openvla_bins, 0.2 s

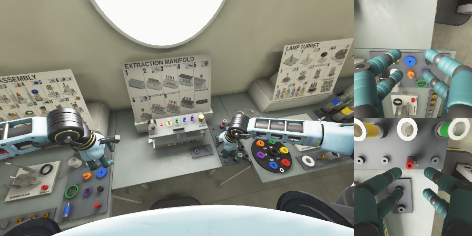R 227 156 673, 0 57 82, 18 81 -56, 30, tips 19 -23 131, 19 23 131, -19 23 131, -19 -24 131. L -266 145 505, 0 57 82, 21 80 -56, 32, tips 19 24 131, 19 -24 131, -19 -24 131, -19 23 131. Base. Head -5 55. Camera 717, 0 -57 -82

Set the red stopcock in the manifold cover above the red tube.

128 133 136 128 128 128 70 128 128 128 128 128 128 128 128 128 128 128 128 128 128 128 128 128 128 72 128 128 128 128 128 128 128 128 128 128 128 128 128 128 128 128 128
